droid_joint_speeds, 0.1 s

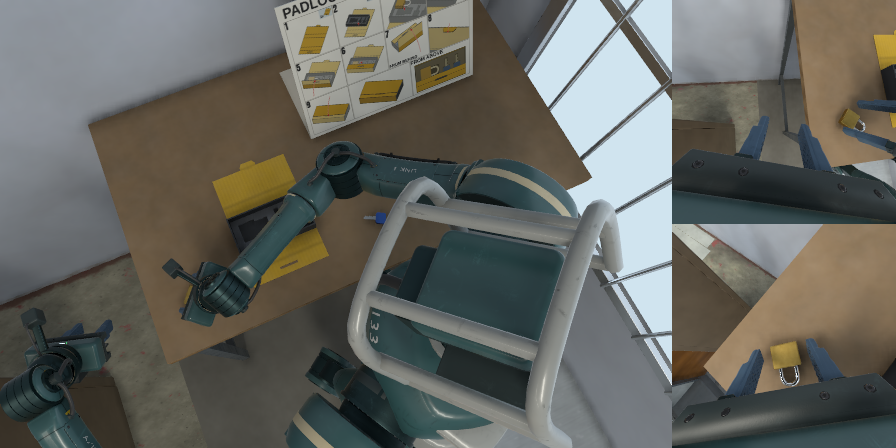R joints 67 -10 -85 81 -144 82 69, 450 186 33, 49 20 -85, 36 -93 -1, 60. L joints 43 58 -28 94 -99 83 -26, 526 337 113, 35 -36 -87, -72 -69 0, 42. Torso joints 397. Base. Camera 134 146 1030, 16 -24 -96, -81 -59 1

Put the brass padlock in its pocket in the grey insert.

[-0.04, 0.00, -0.04, -0.04, -0.03, -0.05, 0.01, 0.45, 0.00, 0.00, 0.00, 0.00, 0.00, 0.00, 0.00, 0.62, 0.000, 0.000, 0.000, 0.00]
